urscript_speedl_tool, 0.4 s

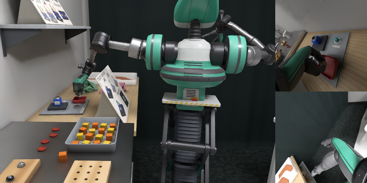R 507 74 1630, -61 48 63, 79 41 46, 96, tips 15 -12 123, 21 106 124, 4 106 125, -13 107 122, -28 104 102. L -402 436 1481, 1 100 0, 62 -1 79, 12, tips 15 -31 124, 25 -57 126, 6 -58 125, -10 -43 56, -22 -42 51. Base. Camera 507, 0 27 96, 100 -1 0

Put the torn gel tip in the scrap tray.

speedl(in_tool([0.000, 0.000, 0.000, 0.00, 0.00, 0.00]), a=5) # right
rq_move(0) # right
set_thumb([0.000, 0.000, 0.000]) # right
set_index([0.000, 0.000, 0.000]) # right
set_middle([0.000, 0.000, 0.000]) # right
set_ring([0.000, 0.000, 0.000]) # right
set_little([0.000, 0.000, 0.000]) # right
speedl(in_tool([-0.002, 0.003, 0.064, 0.00, 0.00, 0.00]), a=5) # left
rq_move(255) # left
set_thumb([0.000, 0.000, 0.000]) # left
set_index([-0.002, 0.003, -0.002]) # left
set_middle([0.000, 0.000, 0.000]) # left
set_ring([0.000, 0.000, 0.000]) # left
set_little([0.000, 0.000, 0.000]) # left
set_base([0.000, 0.000, 0.000])
